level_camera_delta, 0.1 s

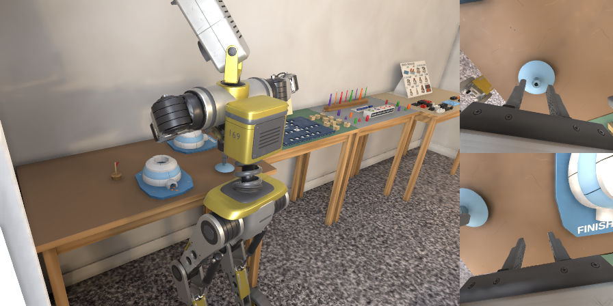R 1 631 1436, 0 100 0, -58 0 81, 46. L 14 645 1270, 1 100 0, 10 0 99, 42. Base. Camera 701, 2 44 90, 100 -5 0

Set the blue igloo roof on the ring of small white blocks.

L500503500500501501500 B500500500
